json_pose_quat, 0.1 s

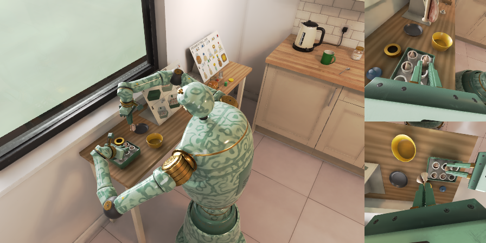R 546 13 1011, 1 1 -100, -26 97 1, 4. L 521 109 896, 4 -82 -57, -100 -4 -1, 16. Base. Camera -282 815 1983, 39 -64 -66, -85 -52 0
{"right": {"position": [0.546, 0.013, 1.011], "rotation": [0.005, -0.132, 0.991, 0.005], "gripper": 0.004}, "left": {"position": [0.521, 0.109, 0.896], "rotation": [0.318, 0.639, -0.615, 0.336], "gripper": 0.016}, "base": [0.000, 0.000, 0.000]}

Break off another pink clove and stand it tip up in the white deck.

{"right": {"gripper": 0.000}, "left": {"position": [0.520, 0.110, 0.881], "rotation": [0.316, 0.640, -0.615, 0.335], "gripper": 0.010}}
